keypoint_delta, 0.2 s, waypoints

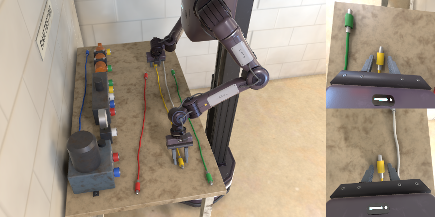R -61 1071 1557, -7 91 42, 99 0 17, 40. L 66 1071 815, 8 91 -41, -99 1 -17, 40. Base. Camera 1088, -1 68 73, 100 1 0

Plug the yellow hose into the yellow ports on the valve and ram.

R501500499537499508459499495 L501500501538499505459500491 B500500500
